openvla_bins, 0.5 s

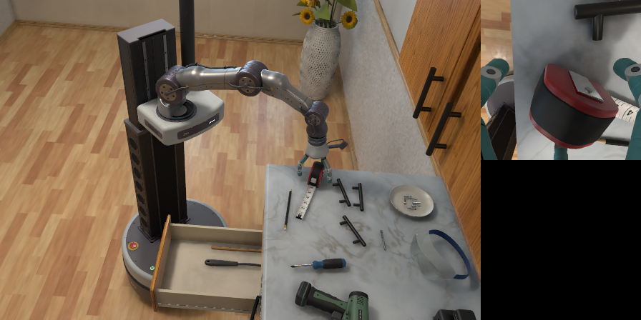R 260 37 1561, 11 77 62, -45 60 -66, 104, tips 0 -58 123, 51 30 123, -50 29 123. Camera 1461, 5 -73 -68

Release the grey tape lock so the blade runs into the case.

126 118 121 113 136 97 222 128 128 128 128 128 128 128 128 128
